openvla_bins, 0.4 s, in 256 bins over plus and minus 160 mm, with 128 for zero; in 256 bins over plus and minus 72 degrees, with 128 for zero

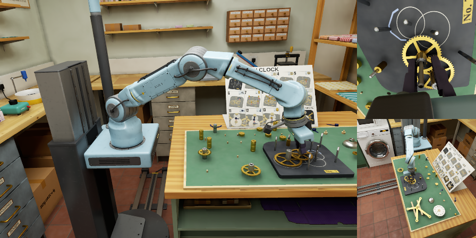R 421 93 816, 31 88 36, -3 39 -92, 24. Base. Camera 482, -5 -92 -38

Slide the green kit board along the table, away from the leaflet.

127 109 122 128 128 128 85 128 128 128
